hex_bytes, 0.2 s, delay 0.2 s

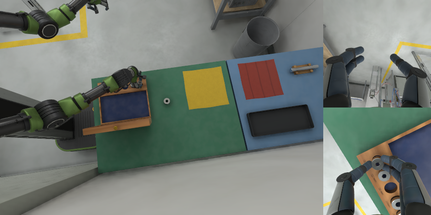R -134 1055 373, 24 97 -5, -21 0 -98, 18, tips 0 -18 144, 12 17 146, -12 17 147. L -400 1014 869, 3 95 30, -98 8 -16, 60, tips 0 39 146, 12 -38 147, -12 -38 147. Base. Camera 1111, 0 98 20, 100 0 0

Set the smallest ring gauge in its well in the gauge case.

7F97F5824800800800F94800800800800800800800800800800800800800800800863800800800800800800800800800800800800
